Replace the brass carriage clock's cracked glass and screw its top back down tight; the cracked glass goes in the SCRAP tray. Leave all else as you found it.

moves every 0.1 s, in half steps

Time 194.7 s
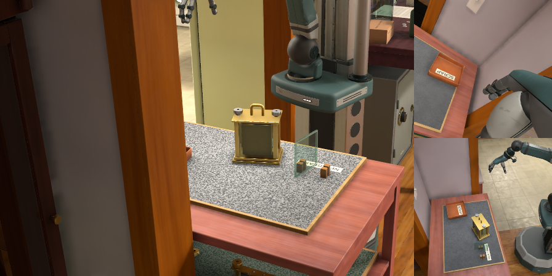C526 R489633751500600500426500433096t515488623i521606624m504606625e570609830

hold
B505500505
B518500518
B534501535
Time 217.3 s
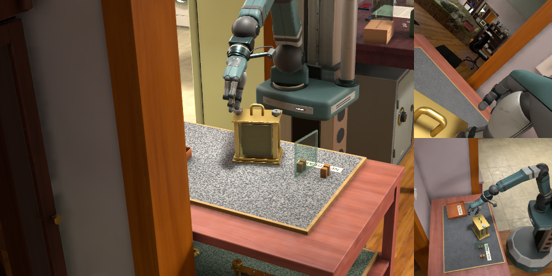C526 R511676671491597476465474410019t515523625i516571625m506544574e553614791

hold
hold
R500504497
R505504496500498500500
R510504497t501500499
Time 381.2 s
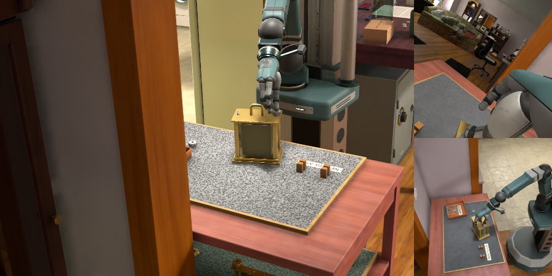C526 R537676665508595469461474412018t516524624i515571625m506543574e559613792

hold
R496504498
R494506500
R490506503t495500499
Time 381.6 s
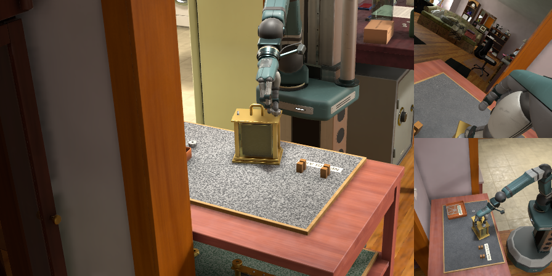C526 R537676665508595469461474412018t516524625i515571625m506543574e558613792

R488506508500502500500
R494506511
R499504514t496498500
R505504515
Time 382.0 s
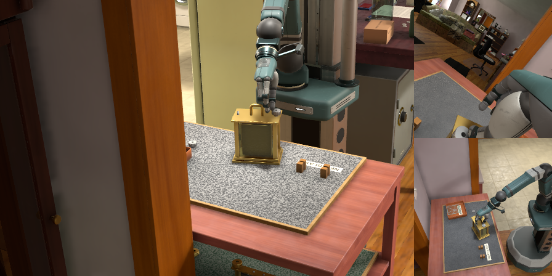C526 R536677668508595468460474412015t512527623i515571625m506543574e559612794

R510502512500498500500t499496501
R515502508t500494501
R517502504500496500500t501494502
R517502498t502493502
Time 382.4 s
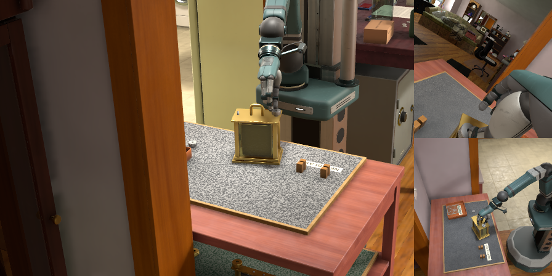C526 R539676669508595468462473411016t511526624i515571625m506543574e559612796

R516502491502498499500
R515504487502498499500t504494501
R511506485500498500500t505495501
R505506485
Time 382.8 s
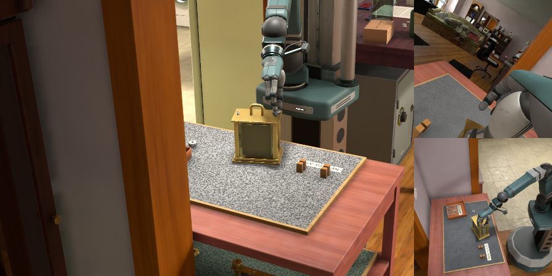C526 R541676667508595469464474411021t512521625i515571625m506543574e560612794

R501506483t506498500
R496508483
R491508487t505501500
R487508490499504498500t503502500
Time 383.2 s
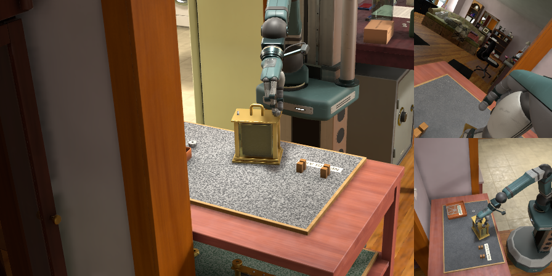C526 R540676664508595469463474411023t517519625i515571625m506543574e559613792

R483508493t502503500
R483508499500504500500t500503500
R483508504t499503500
R485506510500504500500t497503500
